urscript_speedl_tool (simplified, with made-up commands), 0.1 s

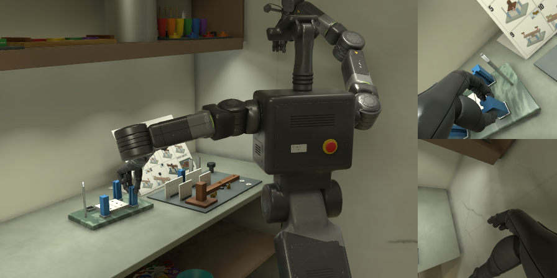R 304 107 2053, 0 100 0, -18 0 98, 96, tips 15 -12 123, 21 106 124, 4 106 125, -13 107 122, -28 104 102. L -292 603 1670, -1 100 1, 75 1 -66, 19, tips 14 -30 124, 23 -63 125, 6 -64 125, -10 -43 56, -22 -42 51. Base. Camera 1515, 0 24 97, 100 1 0

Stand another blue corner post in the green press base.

right: speedl(in_tool([-0.003, 0.000, 0.000, 0.00, 0.00, 0.00]), a=5)
right: rq_move(0)
right: set_thumb([0.000, 0.000, 0.000])
right: set_index([0.000, 0.000, 0.000])
right: set_middle([0.000, 0.000, 0.000])
right: set_ring([0.000, 0.000, 0.000])
right: set_little([0.000, 0.000, 0.000])
left: speedl(in_tool([0.004, -0.001, 0.006, 0.00, 0.00, 0.00]), a=5)
left: rq_move(245)
left: set_thumb([0.000, 0.000, 0.000])
left: set_index([0.000, 0.000, 0.000])
left: set_middle([0.000, 0.000, 0.000])
left: set_ring([0.000, 0.000, 0.000])
left: set_little([0.000, 0.000, 0.000])
set_base([0.000, 0.000, 0.00])
